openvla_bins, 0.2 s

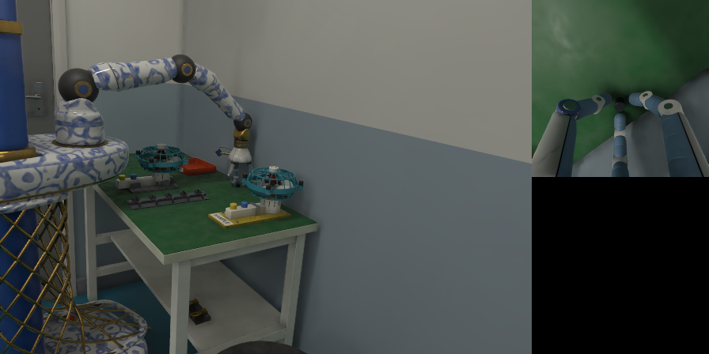R -113 23 1699, -9 96 27, 63 -16 76, 30, tips 0 -23 147, 20 11 147, -20 11 147. Base. Camera 509, 9 -96 -27

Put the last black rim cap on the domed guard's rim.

128 129 128 128 128 128 54 128 128 128 128 128 128 128 128 128 128 128 128
